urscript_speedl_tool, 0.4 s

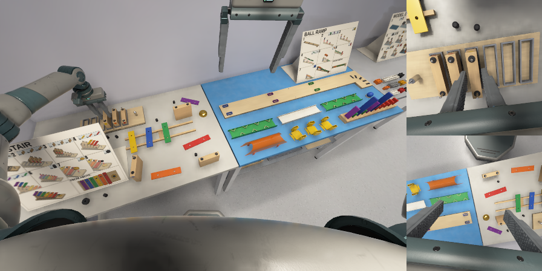R 118 273 384, 0 100 0, -100 0 2, 128. L -529 689 544, 0 100 0, -95 0 -32, 30. Base. Head 1 58. Camera 1540, 0 85 52, 100 0 0

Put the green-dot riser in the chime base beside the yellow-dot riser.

speedl(in_tool([0.000, 0.000, 0.000, 0.00, 0.00, 0.00]), a=5) # right
rq_move(0) # right
speedl(in_tool([0.054, -0.063, -0.102, 0.00, 0.00, 0.20]), a=5) # left
rq_move(195) # left
set_base([0.000, 0.000, 0.000])
set_head([0.00, 0.00])
